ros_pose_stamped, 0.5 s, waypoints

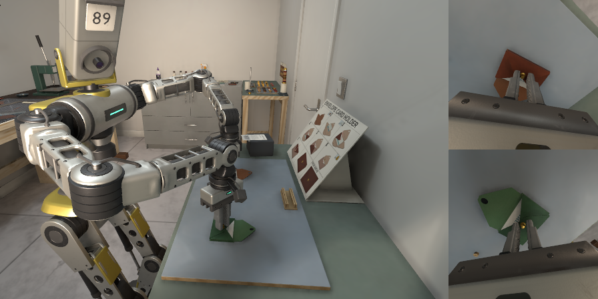R 476 -150 36, 0 0 -100, -60 -80 0, 15. L 442 179 36, 0 0 -100, -43 90 0, 15. Base. Camera 581 -729 494, -16 91 -38, 98 17 0
right_pose: {position: {x: 0.4755, y: -0.1503, z: 0.0361}, orientation: {x: -0.948, y: 0.318, z: -0.001, w: 0.001}}
right_gripper: {position: 0.0146}
left_pose: {position: {x: 0.4419, y: 0.1789, z: 0.0363}, orientation: {x: 0.220, y: -0.975, z: 0.000, w: 0.001}}
left_gripper: {position: 0.0146}
base: {forward: 0.0000, left: 0.0000, turn_left: 0.000}

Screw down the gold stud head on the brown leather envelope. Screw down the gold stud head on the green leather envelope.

right_pose: {position: {x: 0.4757, y: -0.1503, z: 0.0361}, orientation: {x: -0.961, y: -0.276, z: 0.000, w: 0.001}}
left_pose: {position: {x: 0.4423, y: 0.1785, z: 0.0364}, orientation: {x: 0.735, y: -0.678, z: 0.000, w: 0.000}}
base: {forward: -0.0002, left: 0.0000, turn_left: 0.000}
